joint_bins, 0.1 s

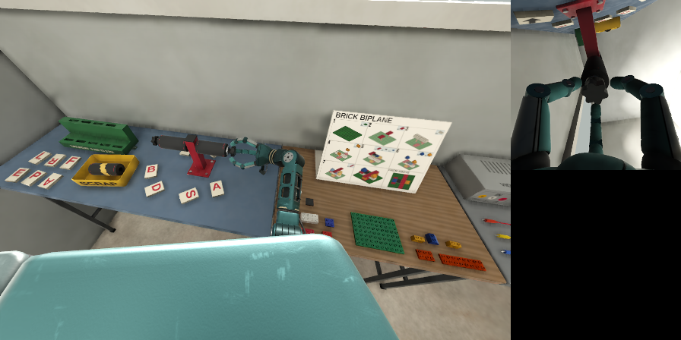R joints -76 34 76 54 -72 -113, -15 571 147, -97 24 0, -18 -73 66, 52, tips 0 -34 152, 30 17 152, -30 17 152. Torso joints 565. Base. Head 86 52. Camera 35 75 653, 4 61 -79, 100 -7 0

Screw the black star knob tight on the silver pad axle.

128 123 128 148 147 86 89 128 128 128 128 128 129 128 128 128 128 128 128 128 128 128
